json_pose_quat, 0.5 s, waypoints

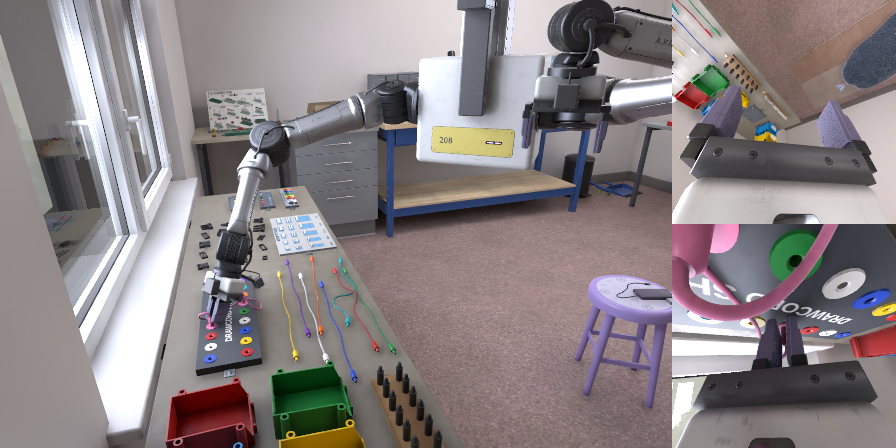R 603 -472 38, 47 -5 -88, 12 99 1, 10. L 430 221 482, 0 0 -100, 0 100 0, 94. Base. Camera 1225 250 634, -80 -47 -37, -49 87 -4
{"right": {"position": [0.603, -0.472, 0.038], "rotation": [0.241, 0.059, 0.969, -0.011], "gripper": 0.010}, "left": {"position": [0.430, 0.221, 0.482], "rotation": [0.000, 0.000, -1.000, 0.000], "gripper": 0.094}, "base": [0.000, 0.000, 0.000]}

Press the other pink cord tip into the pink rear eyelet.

{"right": {"position": [0.602, -0.472, 0.040], "rotation": [0.236, 0.060, 0.970, -0.013], "gripper": 0.026}, "left": {"position": [0.429, 0.221, 0.482]}}
